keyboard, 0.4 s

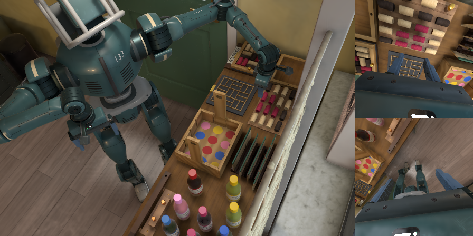R -375 869 526, 0 100 0, -91 0 -42, 110. L 214 1084 841, -1 100 2, -48 2 -88, 51. Base. Camera 1221, -11 82 55, 99 13 0

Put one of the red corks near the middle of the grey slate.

L> a1 f21 s1
